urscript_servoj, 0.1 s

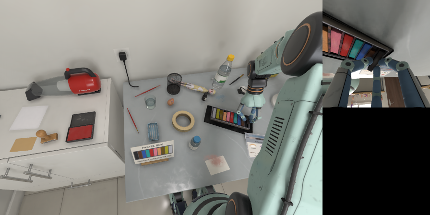R joints 31 31 98 -13 61 93, 309 -290 38, -43 -9 -90, -38 -88 27, 14, tips 0 -18 146, 11 9 144, -11 8 144. Torso joints 147. Base. Head -10 56. Camera 54 198 635, 55 -10 -83, -17 -98 0
servoj([0.5468, 0.5430, 1.7185, -0.2321, 1.0600, 1.6277])
rq_move(229)
set_thumb([0.000, -0.018, 0.146])
set_index([0.011, 0.009, 0.144])
set_middle([-0.011, 0.008, 0.144])
set_torso([0.147])
set_base([0.000, 0.000, 0.0000])
set_head([-0.1756, 0.9757])

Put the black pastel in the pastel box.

servoj([0.6196, 0.5398, 1.7125, -0.0817, 1.0448, 1.4793])
rq_move(255)
set_thumb([0.000, -0.013, 0.144])
set_index([0.008, 0.004, 0.142])
set_middle([-0.009, 0.005, 0.143])
set_base([0.000, 0.000, 0.0001])
